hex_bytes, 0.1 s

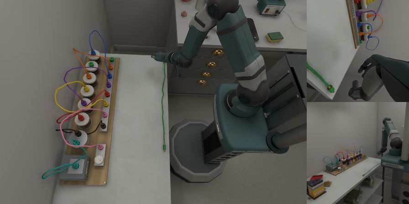R 98 900 741, 5 73 68, -99 -6 13, 16, tips 17 25 106, 17 69 108, 6 43 74. Base. Camera 994, 5 90 44, 100 -6 0

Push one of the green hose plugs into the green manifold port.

7FF7AC8DA866858862D65800800800800800800800800800800800800
